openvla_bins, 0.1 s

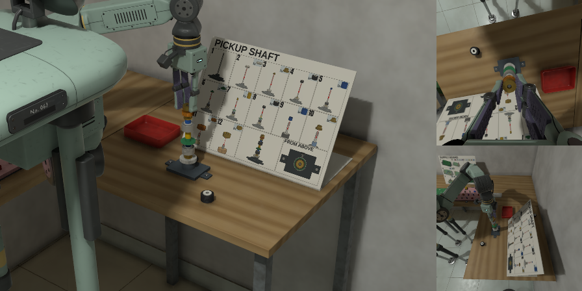R -74 -105 1764, -1 88 48, -70 -35 62, 24. Base. Camera 953, 1 -88 -48

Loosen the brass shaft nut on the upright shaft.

128 128 128 128 93 109 0 128 128 128
